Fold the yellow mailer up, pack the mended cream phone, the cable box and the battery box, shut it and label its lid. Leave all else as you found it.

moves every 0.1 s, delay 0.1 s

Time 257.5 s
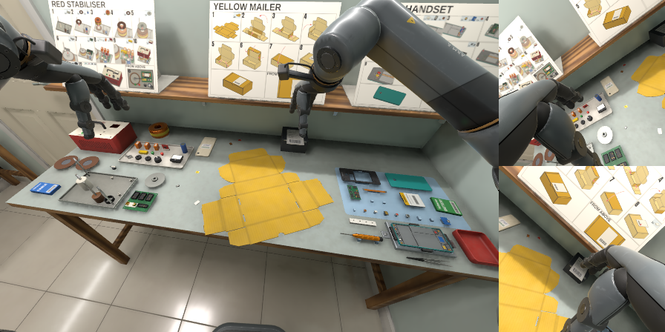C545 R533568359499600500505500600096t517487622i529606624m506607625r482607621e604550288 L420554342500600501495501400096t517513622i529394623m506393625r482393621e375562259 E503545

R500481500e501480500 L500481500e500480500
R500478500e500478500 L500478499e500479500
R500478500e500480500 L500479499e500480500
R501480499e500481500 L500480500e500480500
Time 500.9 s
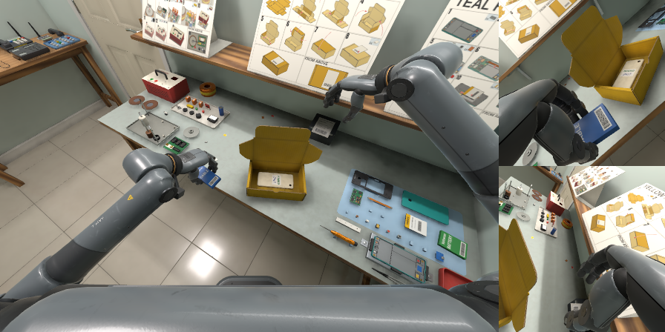C555 R567590363493599512451486586057t517510623i527584625m506584625r484583621e618578261 L464631335511598513438517424039t517486623i526431625m506431625r486457556e393604238 E500554

L499500500 B495500466
R499500501 B496500473
L499500500 B497500482
R498500500 B498500490
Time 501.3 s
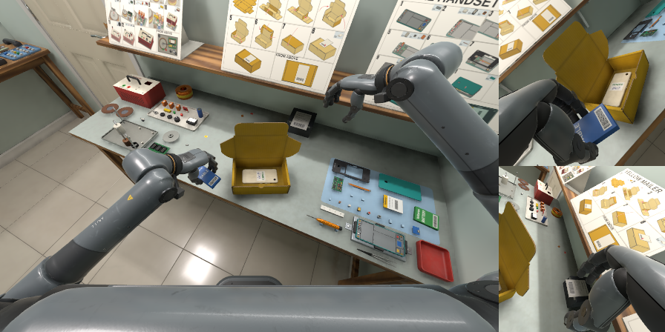C555 R567590364493599512451486586057t517510623i527584625m506584625r484583621e618578262 L464631335511598513438518424039t517486623i526431625m506431625r486457556e393604238 E500554

R498500500
L499500500
L499500500
hold
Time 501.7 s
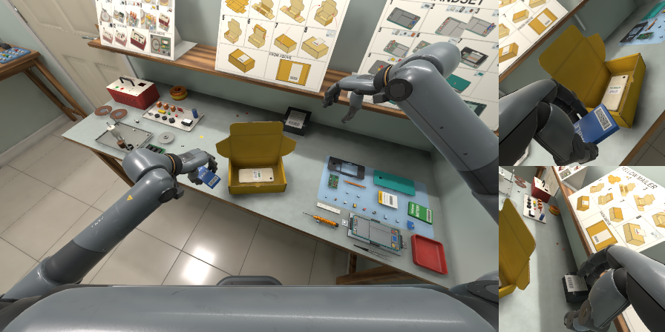C555 R566590364493599512451486586057t517510623i527584625m506584625r484583621e618578262 L464631335511598513438518424039t517486623i526431625m506431625r486457556e393604238 E500554

hold
L512502504498494501500
L524503510496487502500
L529503512495485503500t500483498i500508498
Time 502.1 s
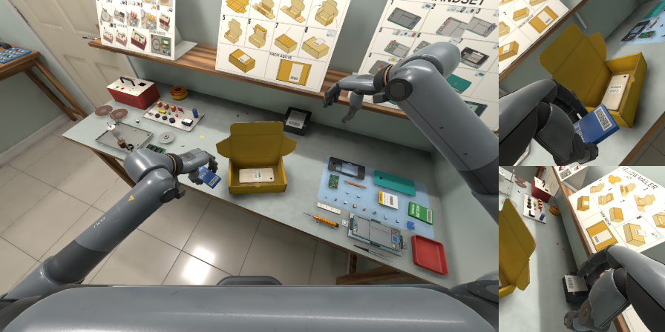C555 R566590364493599512451486586057t517510623i527584625m506584625r484583621e618578262 L466632335510599512440516421039t516486623i526431625m506431625r486457556e396606239 E500554

L529503512495485503500
L529503511496485502500
L529503511496485502500
L528503511496485503500
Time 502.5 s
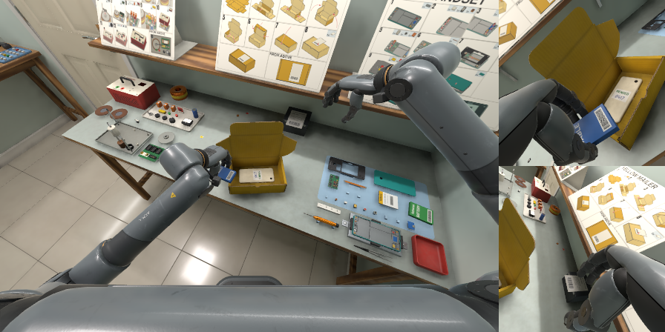C555 R566591364493599512451486586057t517510623i527584625m506584625r484583621e618578262 L478634340504600507460508409039t515487623i525431625m506431625r486457556e410615250 E500554

L527504512496485503500
L525507514498485501500
L523510516500484500500
R500500499 L521512517500484500500
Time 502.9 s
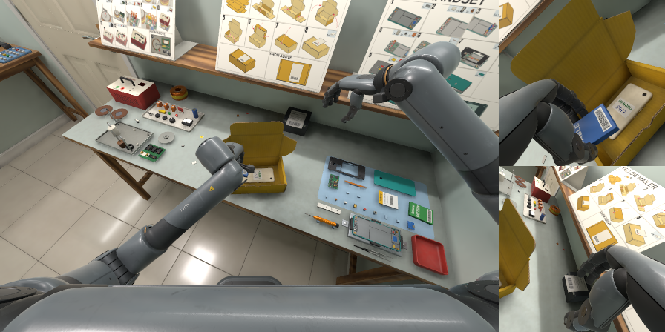C555 R566591364493599512451486586057t517510623i527584625m506584625r484583621e618578262 L489636346501600501483502402039t515487623i525431625m506431625r486457556e425618260 E500554

L519512515500486500500e522497517
L511507509501491501500e509496513
L503502503
hold
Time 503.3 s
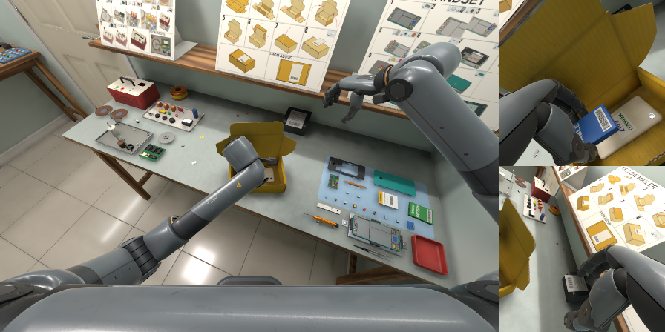C555 R567591363493599512451486586057t517510623i527584625m506584625r484583621e618578261 L497641352500600501503501400039t515487623i525431625m506431625r486457556e435618266 E500554

R499499500
L500502500t502483498
R500500500 L500511499500500499500
L501521498500499499500
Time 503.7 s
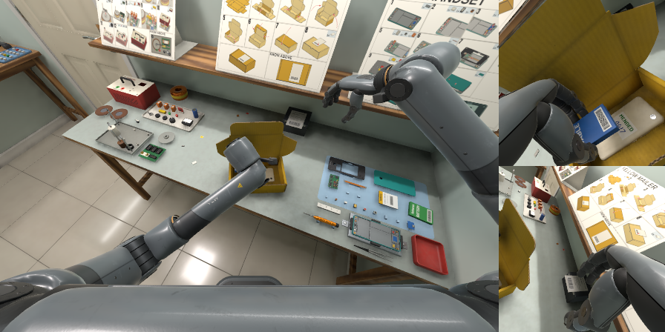C555 R567590364493599512451486586057t517510623i527584625m506584625r484583621e618578262 L497641352500600502503502400039t515487623i525431625m506431625r486457556e435618267 E500554

L501526498
L500527499
L500526500
L500525500
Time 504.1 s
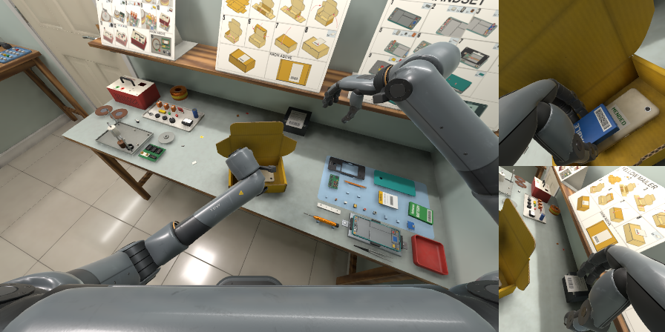C555 R566591364493599512451486586057t517510623i527584625m506584625r484583621e618578262 L497652351500600502504502400039t516487623i525431625m506431625r486457556e435619263 E500554

L500516499
hold
hold
L500499500
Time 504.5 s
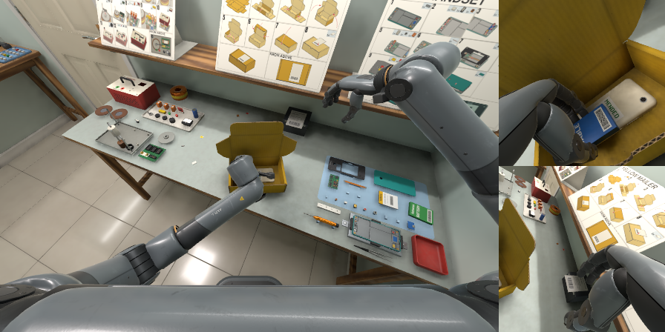C555 R566591364493599512451486586057t517510623i527584625m506584625r484583621e618578262 L497659351500600502504502400039t516487623i525431625m506431625r486457556e435620262 E500554

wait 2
L500501500t503483498
L500503500
L500505500
L500506500
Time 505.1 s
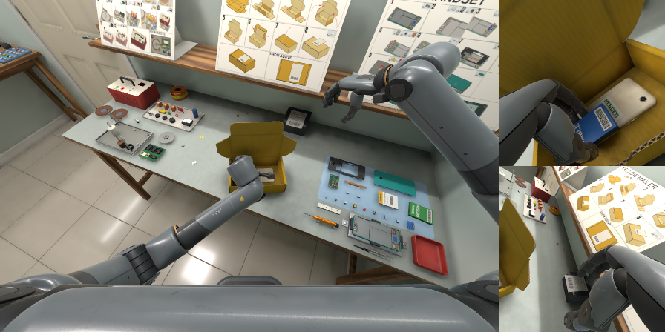C555 R566591364493599512451486586057t517510623i527584625m506584625r484583621e618578262 L497660351500600502504502400039t517487623i525431625m506431625r486457556e435620262 E500554

L500505500499499500500
L500505500
L500505500
L500500500
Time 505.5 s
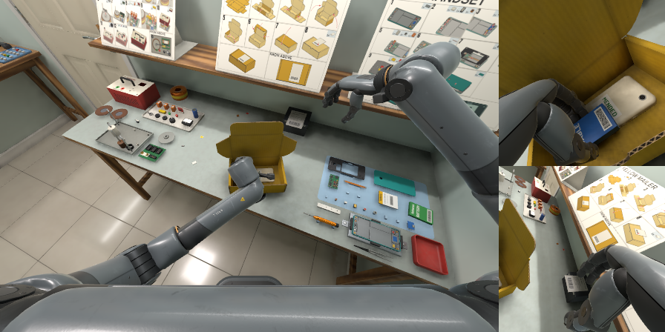C555 R566590364493599512451486586057t517510623i527584625m506584625r484583621e618578262 L497661352500600502505502400038t517487623i525432625m506432625r486457556e436620262 E500554

hold
hold
hold
hold
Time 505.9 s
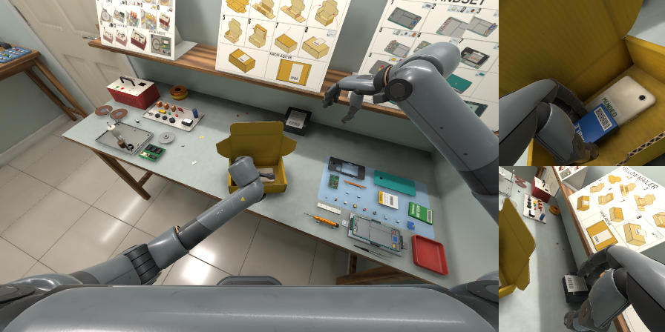C555 R566591364493599512451486586057t517510623i527584625m506584625r484583621e618578261 L498661352500600501505501400039t517487623i525431625m506432625r486457556e436620262 E500554

hold
Lt500488499i500505499m500505498
Lt500497500i500502500m500502500
Lt500501500i500499500m500499500
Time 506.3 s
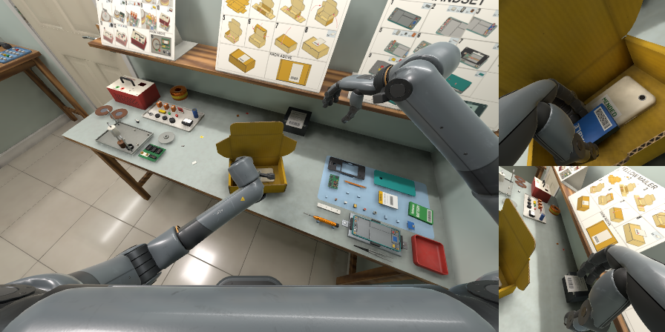C555 R566591364493599512451486586057t517510623i527584625m506584625r484583621e618578262 L498661352500600501505501400039t517487623i526431625m506431625r486457556e436620262 E500554

Lt500501500i500498500m500499500
Lt500501500i500498500m500498500
Lt500502500i500497500m500497500
Lt500505500i501491500m500492500r500501502
Li501487500m500490500r500502506
Lt500501500i501487499r500503507
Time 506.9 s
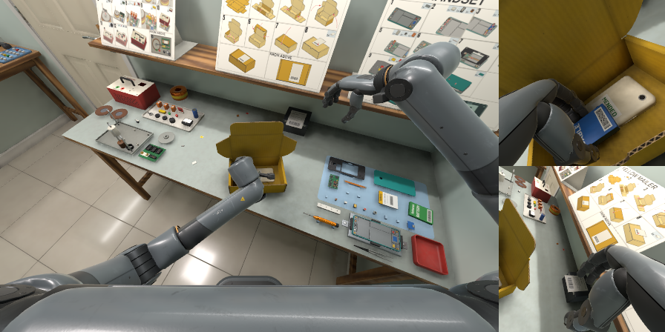C555 R566591364493599512451486586057t517510623i527584625m506584625r484583621e618578262 L497661352500600501505501400047t517491624i526427625m506427625r486457556e436620262 E500554

Lt500497500m500495500r500502506
Lt500495500i500499500r500500505
Li500503501m500498500
Lt500497500r500500502
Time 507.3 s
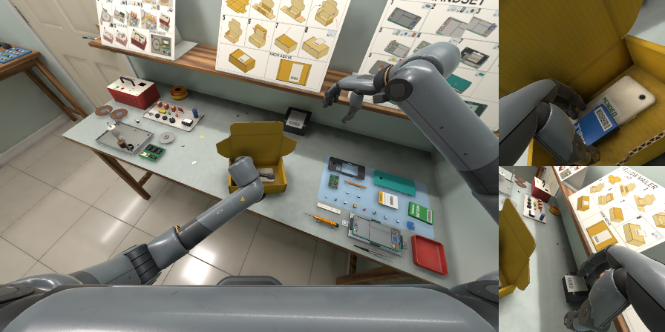C555 R566591364493599512451486586057t517510623i527584625m506584625r484583621e618578262 L497661352500600501505501400057t517491624i527415624m506419625r487460564e436620262 E500554

Li500503500r500500501
hold
L500499500
L500494500
L500487500m500501500
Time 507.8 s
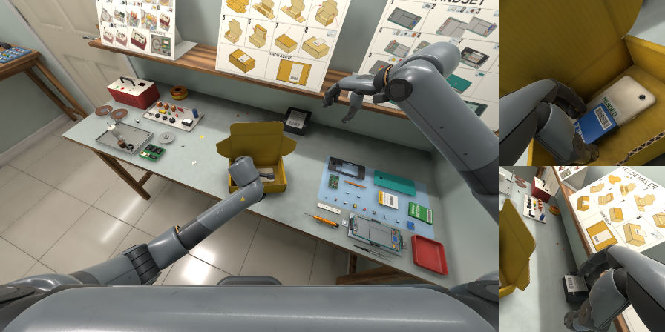C555 R566591364493599512451486586057t517510623i527584625m506584625r484583621e618578262 L497661352500600501505501400053t517488624i527419625m506418625r487460566e436620262 E500554

L500478500
L500470500
L500465499
L499465500
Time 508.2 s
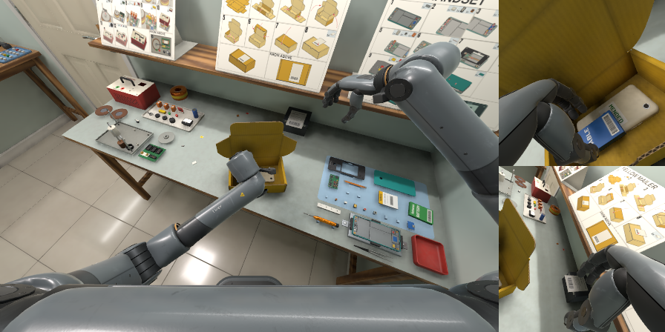C555 R566591364493599512451486586057t517510623i527584625m506584625r484583621e618578262 L498652352500600501505501400052t517488624i527419625m506419625r487460566e436619263 E500554

L500478500
hold
hold
hold
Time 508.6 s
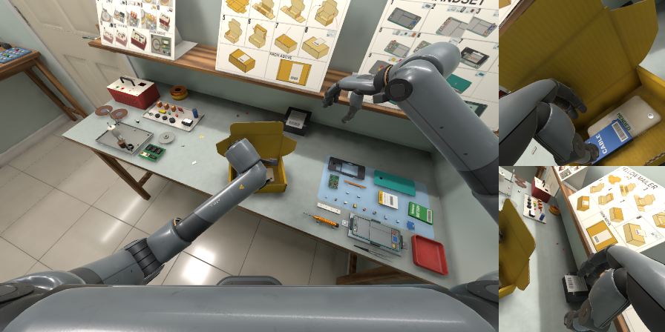C555 R566591364493599512451486586057t517510623i527584625m506584625r484583621e618578262 L497642351500600501505501400052t517488624i527419625m506419625r487460566e437619265 E500554

Rt500499500i500501500
Rt500494501i501507501m500504501r500494498
Rt500486501i501511501m500511501r502477489
Rt500481499i502518499m500518500r503459467
Rt500483498i502516498m500519499r502465452
Rr501482458
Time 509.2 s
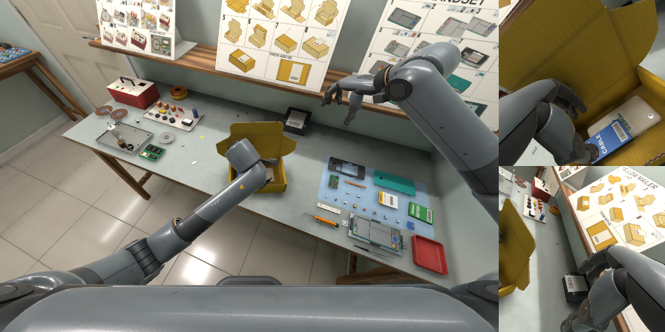C555 R566591364493599512451486586081t517497624i528596626m506594626r486559609e618578262 L497643351500600501505501400052t517488624i527419625m506419625r487460566e437619265 E500554

hold
hold
hold
E494499
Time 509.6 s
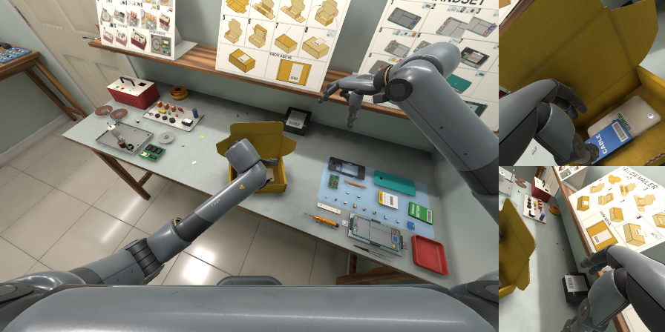C555 R566591364493599512451486586096t517487622i529606623m506607625r487541567e618578262 L497643351500600501505501400052t517488624i527419625m506419625r487460566e437619265 E500554

E474496
E444491
E411486
E383481
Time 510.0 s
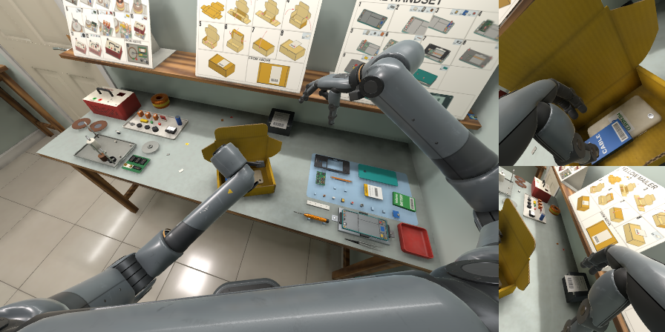C554 R547591372492599511440486578096t517487622i529606623m506607624r487541567e612578278 L480643350500600501519501402052t517488624i527419625m506419625r487460566e433619255 E492553

E364478
E358477
E364478
E383481
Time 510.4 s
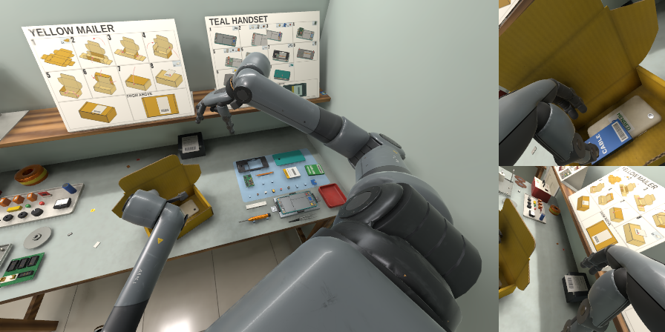C548 R461593373487599504406486532096t517487622i529606623m506607624r487541567e567580331 L418645318499600501570501429052t517488624i527419625m506419625r487460566e430621213 E459548

E412486
E448492
hold
hold
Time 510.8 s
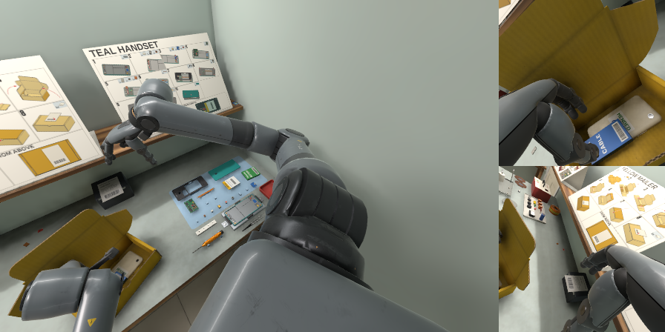C545 R412594349486599500401486496096t517487622i529606623m506607624r487541567e526582348 L391646282499600501591501459052t517488624i527419625m506419625r487460566e440622188 E437544

hold
hold
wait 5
R517510510500506500500t500511502i499491501m500494500 L500494490501507502500
R533519521500512501500m500489500 L500488480502514503500e495499468
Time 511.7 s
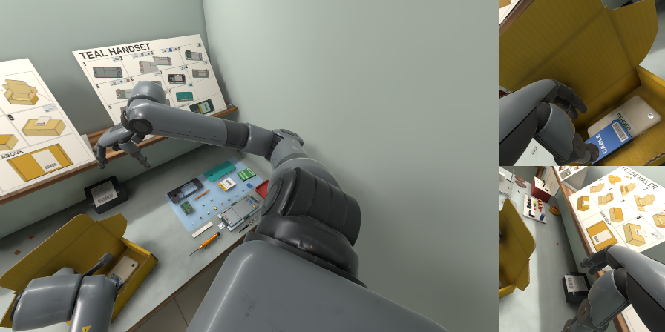C545 R409594347486599499401486495096t517487622i529606623m506607624r487541567e524582348 L390646280499600501592501460052t517488624i527419625m506419625r487460566e441622187 E436544

R540522523500513501500m500488500 L502486476502516503500
R540522523501513500500t500505500i499495500m500495500 L502487476502516503500
R539523524501514500500t500499500i500499500 L498491478502517503500
R538524525500514500500t500510501i500493501m500495500r500500499 L494495480503516502500
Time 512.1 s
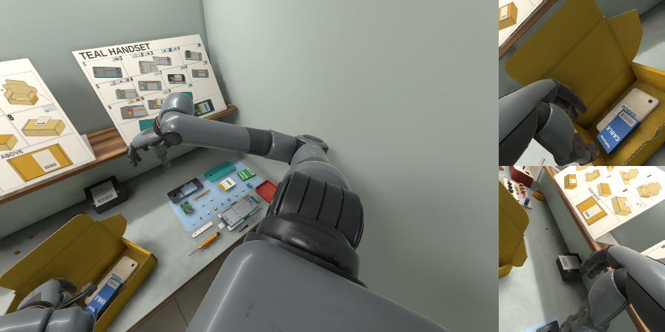C545 R425603358485599502402485514081t517499624i528596625m506595624r487541567e541584344 L390641271494600504580507441052t517488624i527419625m506419625r487460566e439621173 E436544

R537524525500513500500t500501500i500498500m500497500r500499500 L493498480504516502500
R538523524501513500500t500509501i500495501m500495500r500500499 L493498480504516502500
R539522524501514500500t500497499i500501500m500501500r500500501 L493498481504516502500
R539523525501514500500m500501500 L492498481504516502500
